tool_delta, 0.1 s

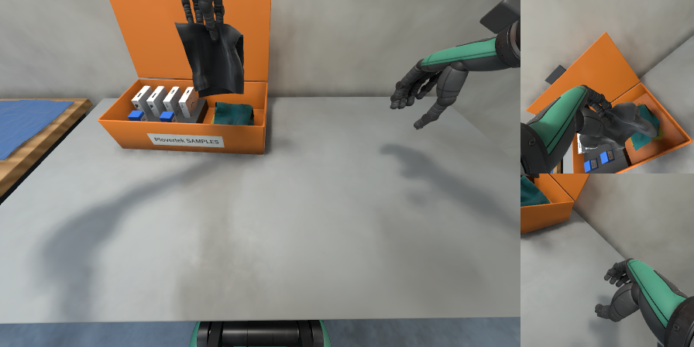R 299 206 306, 0 100 -1, -14 1 99, 52, tips 14 14 124, 21 80 125, 4 80 125, -13 81 121, -28 83 109. L -94 113 433, -1 100 0, -7 0 -100, 0, tips 17 -46 121, 24 -59 126, 4 -56 124, -13 -53 122, -28 -55 109. Base. Head 0 38. Camera 368, 0 80 60, 100 0 0

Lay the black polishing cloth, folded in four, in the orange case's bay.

R500500500500500500499t500500500i500500500m500501500r500500500l500500500 L504501508t502476487i497519492m501507496r500500500l500500500 B500500500 E501500
